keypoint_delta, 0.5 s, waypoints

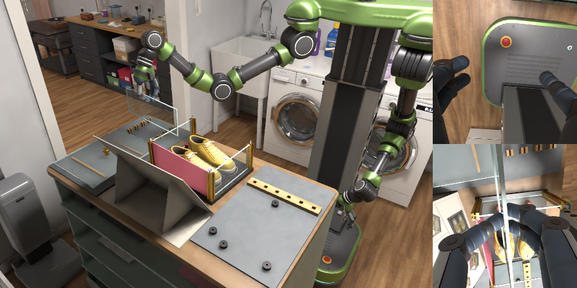R -274 595 1236, 6 99 11, 63 -13 77, 0, tips 0 -8 144, 12 7 146, -12 7 147. L 576 1162 1099, 1 100 0, -81 0 59, 83, tips 0 51 145, 12 -49 147, -12 -50 146. Base. Camera 1748, 0 55 83, 100 0 0

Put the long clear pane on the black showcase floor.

R541492452502500501502500502t500524485i500479489m500478488 L500500500497500503504500498t500500500i500500500m500500500 B500499500
